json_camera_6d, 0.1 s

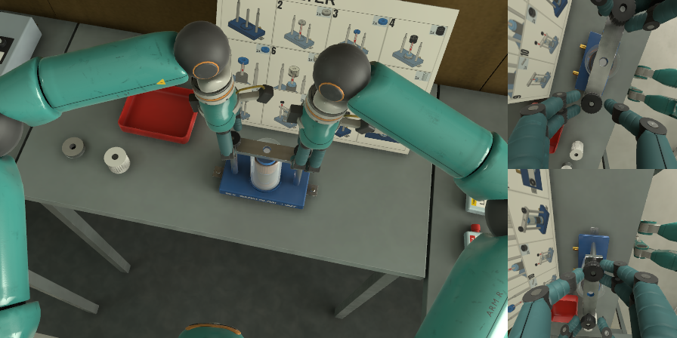R 83 -33 823, -12 38 92, -8 92 -39, 19, tips 0 -19 144, 12 18 146, -12 16 147. L -40 -54 832, 12 43 90, 4 90 -43, 33, tips 0 26 145, 12 -25 146, -12 -25 146. Base. Camera 905, 0 -41 -91
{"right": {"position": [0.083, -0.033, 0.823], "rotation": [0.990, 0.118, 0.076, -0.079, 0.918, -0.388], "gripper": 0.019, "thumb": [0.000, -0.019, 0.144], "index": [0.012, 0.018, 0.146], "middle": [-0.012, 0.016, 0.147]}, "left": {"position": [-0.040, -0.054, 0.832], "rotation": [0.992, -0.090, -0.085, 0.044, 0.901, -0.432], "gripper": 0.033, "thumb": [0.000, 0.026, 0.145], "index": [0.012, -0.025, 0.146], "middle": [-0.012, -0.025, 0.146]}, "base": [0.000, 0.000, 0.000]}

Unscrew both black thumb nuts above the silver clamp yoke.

{"right": {"position": [0.083, -0.032, 0.821], "rotation": [0.909, -0.329, 0.257, 0.399, 0.864, -0.308], "gripper": 0.005, "thumb": [0.000, -0.001, 0.137], "index": [0.012, 0.002, 0.140], "middle": [-0.012, 0.001, 0.139]}, "left": {"position": [-0.039, -0.053, 0.833], "rotation": [0.897, 0.344, -0.276, -0.427, 0.835, -0.347], "gripper": 0.032, "thumb": [0.000, 0.024, 0.145], "index": [0.012, -0.023, 0.146], "middle": [-0.012, -0.023, 0.146]}, "base": [0.000, 0.000, 0.000]}
